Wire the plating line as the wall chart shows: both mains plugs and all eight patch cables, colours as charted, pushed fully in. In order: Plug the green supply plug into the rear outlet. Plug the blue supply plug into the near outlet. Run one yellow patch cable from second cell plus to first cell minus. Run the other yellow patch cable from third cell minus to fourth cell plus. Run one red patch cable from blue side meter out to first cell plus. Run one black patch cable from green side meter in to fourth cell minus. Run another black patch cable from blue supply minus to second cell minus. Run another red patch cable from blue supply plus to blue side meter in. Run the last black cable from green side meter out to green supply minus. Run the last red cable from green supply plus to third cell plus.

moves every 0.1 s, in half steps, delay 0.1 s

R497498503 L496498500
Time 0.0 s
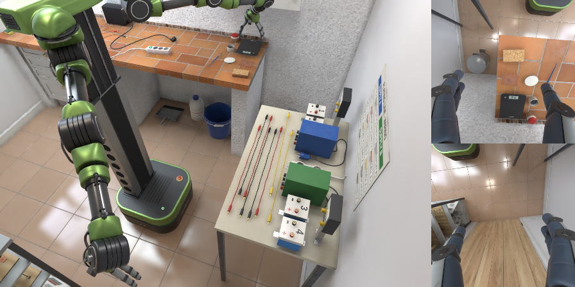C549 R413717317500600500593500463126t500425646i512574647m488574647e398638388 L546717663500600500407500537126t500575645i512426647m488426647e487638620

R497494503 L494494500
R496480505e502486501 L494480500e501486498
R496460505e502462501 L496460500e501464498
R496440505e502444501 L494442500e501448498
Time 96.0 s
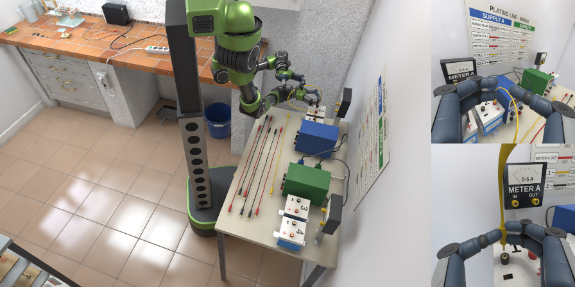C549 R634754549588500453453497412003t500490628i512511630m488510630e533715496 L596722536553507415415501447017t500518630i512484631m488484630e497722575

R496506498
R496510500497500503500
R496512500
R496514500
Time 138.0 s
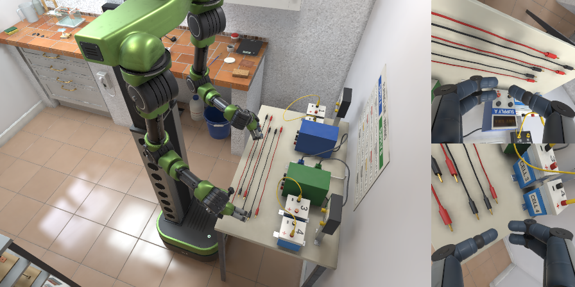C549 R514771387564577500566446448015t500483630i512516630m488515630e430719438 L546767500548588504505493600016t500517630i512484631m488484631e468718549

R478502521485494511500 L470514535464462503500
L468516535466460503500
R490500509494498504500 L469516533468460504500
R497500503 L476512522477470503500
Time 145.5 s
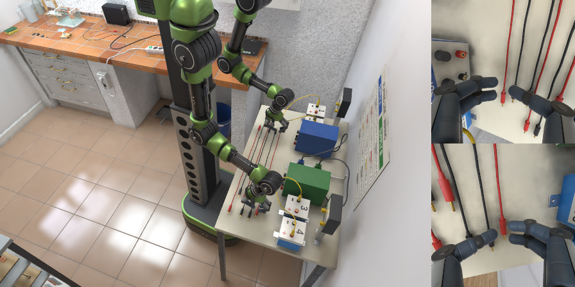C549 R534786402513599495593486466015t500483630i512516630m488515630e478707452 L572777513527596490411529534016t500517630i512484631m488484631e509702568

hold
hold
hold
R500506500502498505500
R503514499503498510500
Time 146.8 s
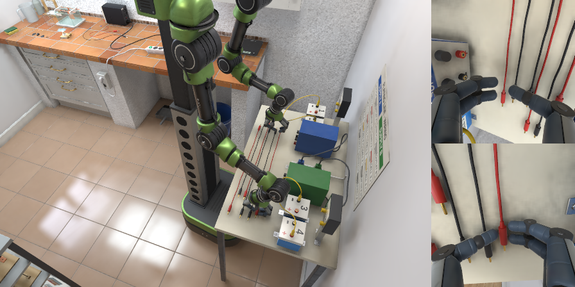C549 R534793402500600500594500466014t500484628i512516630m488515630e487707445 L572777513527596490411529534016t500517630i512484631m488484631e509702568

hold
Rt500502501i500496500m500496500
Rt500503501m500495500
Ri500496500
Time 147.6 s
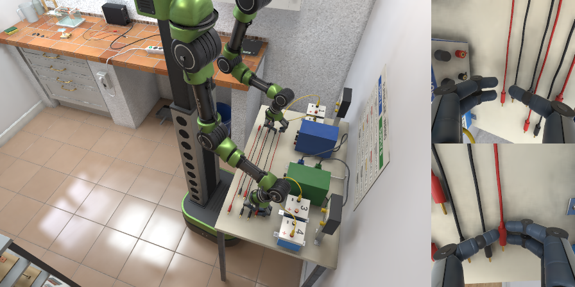C549 R534793402500600500594500466008t500486628i512512630m488511630e487707445 L572777513527596489411529534016t500517630i512484631m488484631e509702568

Rt500511493i500491495m500491495
hold
Rt500510495
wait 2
R497498501497502497500t500513493i500489495m500489495
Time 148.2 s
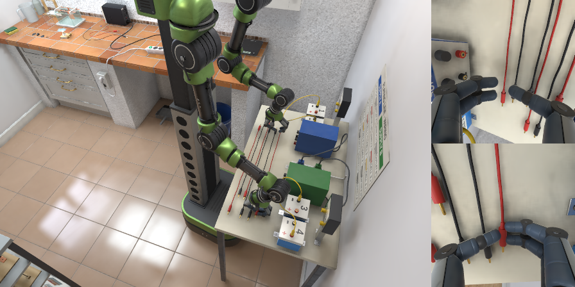C549 R534793402500600500594500466005t500488627i512511629m488510629e487707445 L572777513527596490411529534016t500517630i512484631m488484631e509702568

R496492498497506492500t500513491i500489494m500489494
R493482495495510487500t500514491i500488494m500488494 L498502499501500503500
R489472485493512484500t500512492i500489494m500489494 L498508499502500505500
R482468465493510484500t500509496i500491496m500491496 L500518500504500510500
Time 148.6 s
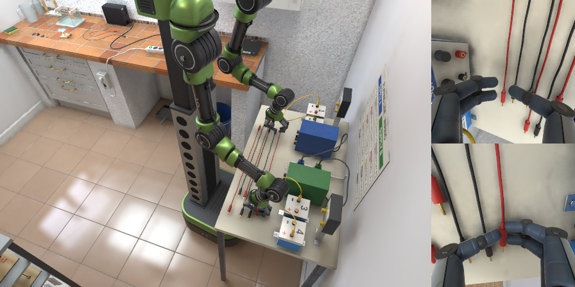C549 R534791401505600498592494462004t500489626i512511629m488510630e484707447 L572777513526596490410528534016t500517630i512484631m488484631e509702568

R475472446 L501528498507500516500
R472480432 L503534497508500518500
R474488433 L507536494507500520500
R479494446 L506532496506500518500
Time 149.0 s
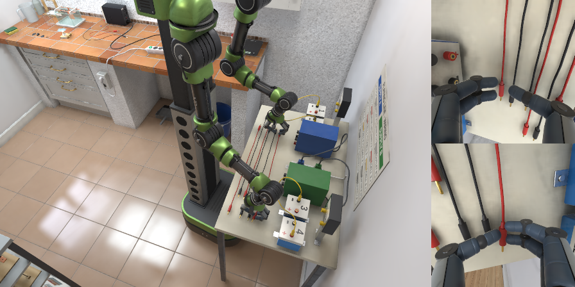C549 R531788393510599496591489460005t500488628i512511630m488510630e483707447 L572781513519598493409520535016t500517630i512484631m488484631e512703564

R487496462499500502500 L505526498505500513500
R491498481 L503518499
L500512500
L499506502501500503500
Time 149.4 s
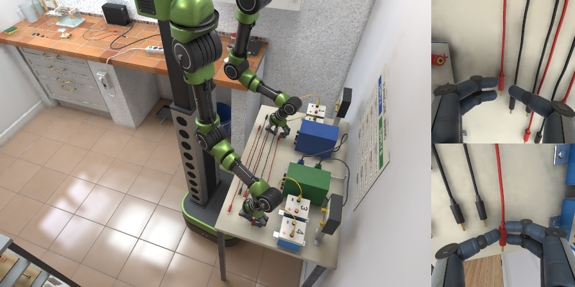C549 R529787387509599496591490460005t500488628i512511630m488510630e485707445 L573786512512599496407513536016t500517630i512484631m488484631e517705560

hold
L499502502
hold
hold
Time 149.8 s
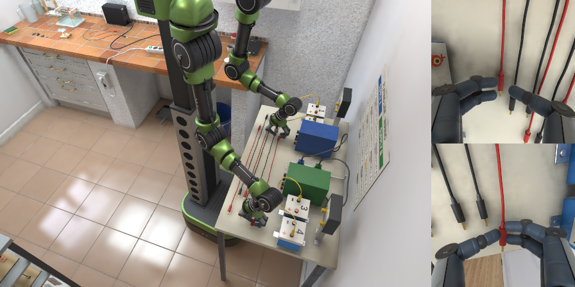C549 R529787387509600496591490460005t500488628i512511630m488510630e485707445 L573786512511599496407512536016t500517630i512484631m488484631e518705559

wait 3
L497498501
R497498501
L497498501
hold
hold
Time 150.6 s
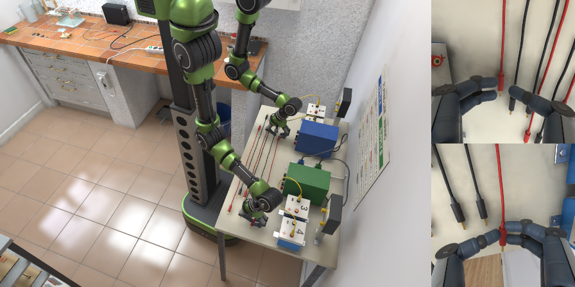C549 R529787387509600496591490460005t500488628i512511630m488510630e485707445 L573786512511599496407512536016t500517630i512484631m488484631e518705559

L502506501501498503500
L504514500501496507500
L509524499504494512500
L510528497505494515500
L507530499505494513500
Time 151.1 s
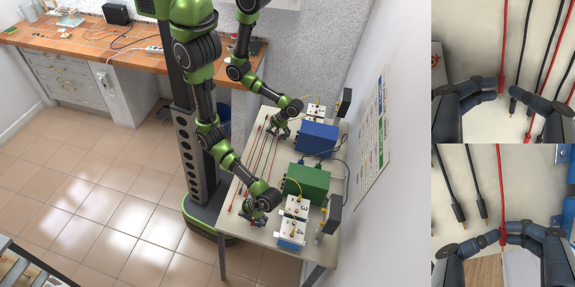C549 R528787387509600496591490460005t500488628i512511630m488510630e485707445 L574789512507600497406508534016t500517630i512484631m488484631e520706557

L504526500504496510500
L500520500
L497514501
L497510501
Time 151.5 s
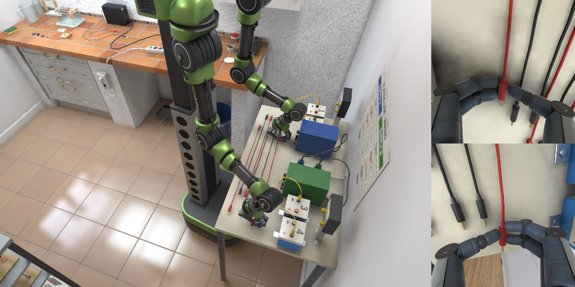C549 R528787387509600496591490460005t500488628i512511630m488510630e485707445 L575793512501600500405501532015t500516629i512484631m488484631e525707553

hold
Lt500497502i500505500m500505500
hold
Li500505500m500505500
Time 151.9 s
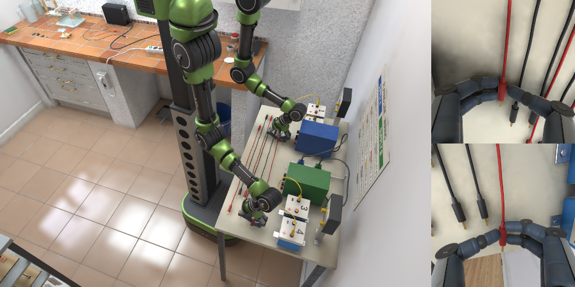C549 R528787387509599496591490460005t500488628i512511630m488510630e485707445 L574793512501600500405501532011t500514628i512486631m488486631e525707553

Lt500502501i500501500m500501500
Lt500497499i500503498m500503498
Lt500492495i500507496m500507496
Lt500488493i500509495m500509495
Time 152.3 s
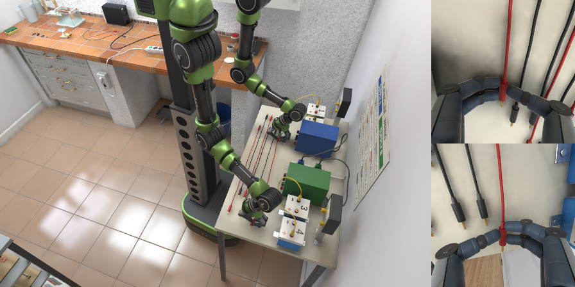C549 R528787387509600496591490460005t500488628i512511630m488510630e485707445 L574793512501600500405501532008t500513628i512488630m488488630e525707553

Lt500490494
Li500509496m500509496
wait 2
L499500502499500497500t500488492i500511494m500511494
L497492501498500495500t500487492i500512494m500512494
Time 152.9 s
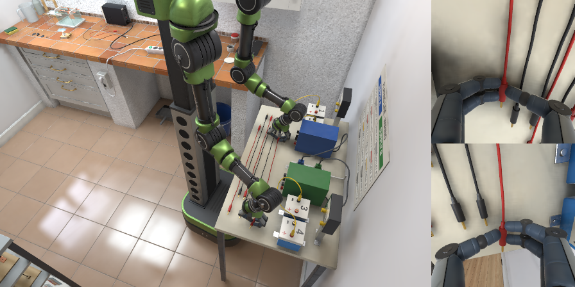C549 R528787387509600496591490460005t500488628i512511630m488510630e485707445 L575793511501600500405501532006t500511626i512488629m488488629e525707553

L494474500496500488500
R497496503501500498500 L489450500492500482500
R493490512500494494500 L486420498488496476500
R489480521500488489500 L482396497484490472500
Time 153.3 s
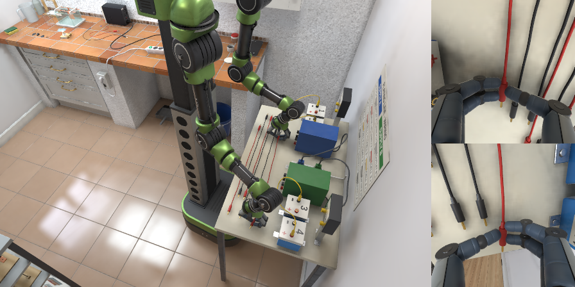C549 R529787387509599496591490460005t500488628i512511630m488510630e484707445 L574789511508600497406508532005t500511626i512488630m488488630e521706556

R482464538499478480500 L484378498480482470500
R477450551502470475500 L487368499475474470500
R477438562503464471500 L500364504475468472500
R480428570504460469500 L513364510474466474500
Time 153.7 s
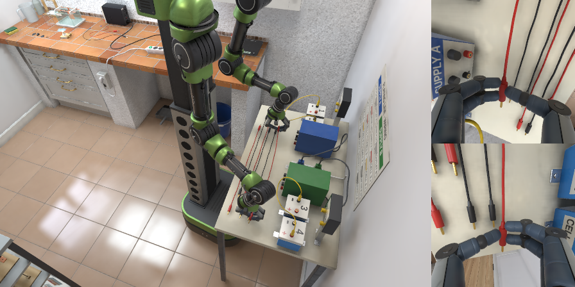C549 R526780394522598499594479473005t500488628i512511630m488510630e476707455 L572767510527596488406528518005t500511626i512489630m488488630e507701568

R488424577506458470500t500510494m500490494 L537372515478464476500
R496424583507456473500t500509494m500491494 L558384522480464475500
R508426590509454473500t500511493i500490494m500490493 L581402529483464478500
R523430596510454476500t500512492i500489494m500488493 L596420535485466479500
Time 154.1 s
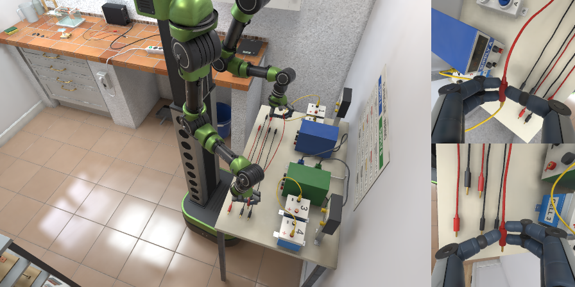C549 R525770405535594508594466492005t500489627i512511630m488510630e468706464 L579750513540590483408540498005t500511626i512489630m488488630e501699569

R537436606512454477500t500514491i500488493m500487492 L609438540483468482500
R549442613511456479500 L614452543481470483500
R556448620511456479500i500487493 L613464542476474486500
R561454625510458480500 L604472541473478487500
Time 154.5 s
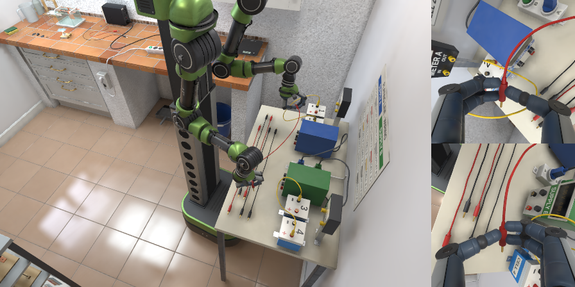C549 R531759422542588522588455512004t500489627i512511630m488510630e460703469 L596740519551584483415547478005t500511626i512489630m488488630e501701558

R564458628510462480500 L594478539469482487500
R565460631509464482500 L584482537466486488500
R565462632509466482500 L573486532461490488500
R562464634511466485500 L565488531460492488500
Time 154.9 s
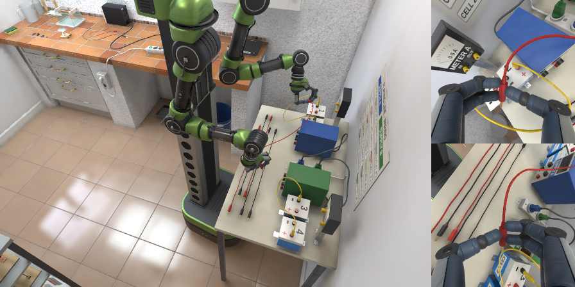C549 R541752442544583535579446528004t500489627i512511630m488510630e452702464 L611736524558577474420547462005t500511626i512489630m488488630e508704548

R565466632512468486500 L554492531458492487500
R566466633512468487500 L545496533457492489500
R569468632513470488500 L535500536457494489500
R574468630513470490500 L528504537459494490500
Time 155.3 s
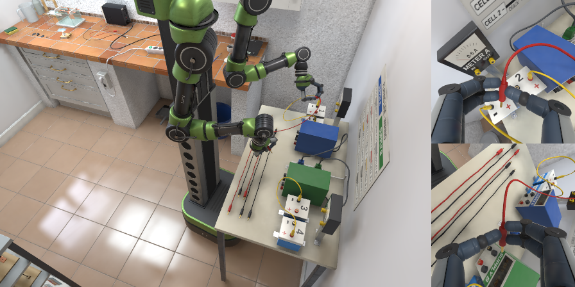C549 R552746466542577548567438540004t500489627i512511630m488510630e455704452 L620735530564564458425541447005t500511626i512489630m488488630e515705543

R580468626513470490500 L520510536459494490500
R587468620511470489500 L515514537459494490500
R595468615511470489500 L510518534459494490500
R603470607510472491500 L506520533461492488500
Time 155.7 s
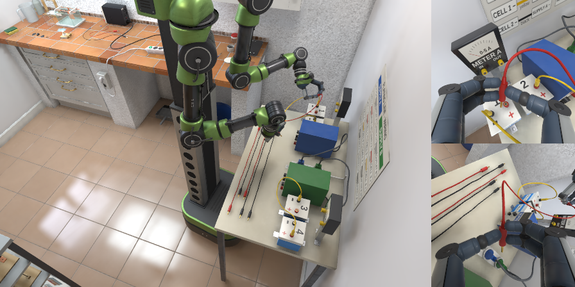C549 R565741485538571559557432546004t500489627i512511630m488510630e471707449 L624737535569549447429531437005t500511626i512489630m488488630e519706541

R612470600508474490500 L503522529462490487500t500488493i500513492m500513492
R618472592508474490500 L501524524465488486500
R624476583506476490500 L501524518465488486500
R627480574505476487500 L503524510467486484500
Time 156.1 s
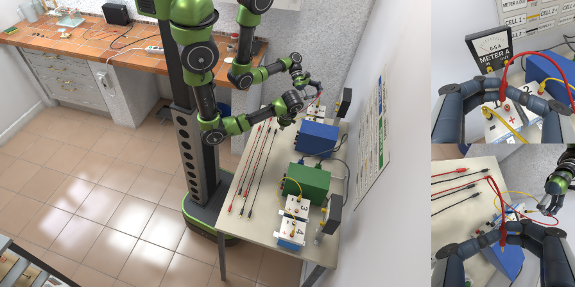C549 R581738499532567567548428550004t500489627i512511630m488510630e487707452 L625740539574535443434524429005t500511626i512489630m488489630e521706540

R632488569503478486500 L504524502468482483500
R633498565502480486500 L506522496468478483500
R630512562501482483500 L508522490469472481500
R627524559499482482500 L512522487471468482500
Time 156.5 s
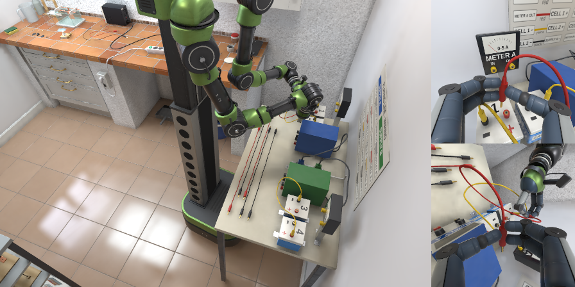C549 R602736511528564572536424554004t500489627i512511630m488510630e508702458 L626743539582517446443516419005t500511626i512489630m488489630e521706539

R617538557499484480500i500487492 L510524487472462484500
R605550556498484480500 L507528488475458488500t500486491i500512493m500512493
R587556551495486481500 L501532492477458493500
R571554542494488482500 L500536496482462497500
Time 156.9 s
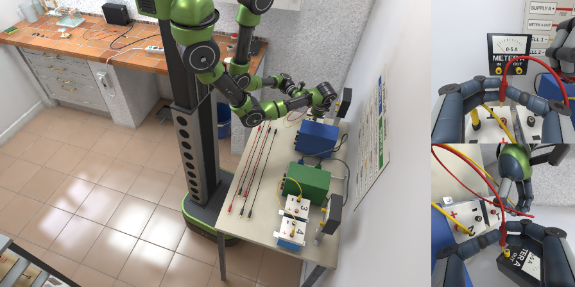C549 R623744522527561575521421557004t500489627i512511630m488510630e529692465 L629748537594502465465506407005t500511626i512489630m488489630e516705538

R554540527 L496538498487472499500
R539526512497496492500 L496534500493482501500
R525514502 L496526500496490500500
R514506497 L496516498
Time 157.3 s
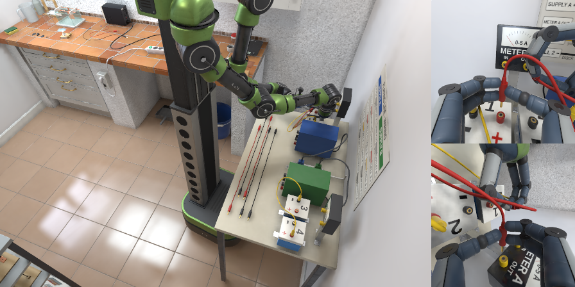C549 R630749525527561574515421559004t500489627i512511630m488510630e536686468 L629753538597500476476500403005t500511626i512489630m488489630e513705538

Rt500510495i500489493m500490494 L498508499
Rt500508496i500490494m500491495
hold
R498498499t500509495
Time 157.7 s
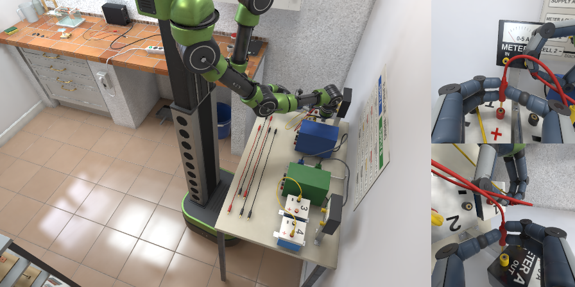C549 R632750525527561574515421560004t500488628i512511630m488509630e538685469 L629754538597500478478500403005t500511626i512489630m488489630e514705538

hold
hold
R498498499
hold
L496498498
L497498497
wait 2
